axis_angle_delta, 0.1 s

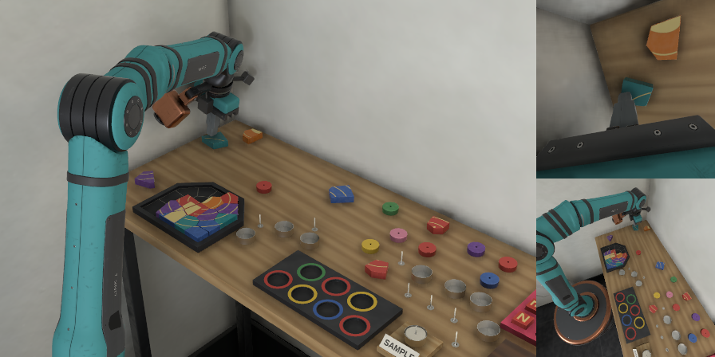R 745 364 35, 1 24 -97, 0 -97 -24, 0. Camera -423 -929 992, 61 58 -54, 67 -74 -3

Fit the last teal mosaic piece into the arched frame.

position: 0.0 -0.3 -0.8; rotation: 0.28 -0.72 -0.63 0.1; gripper: 0.1
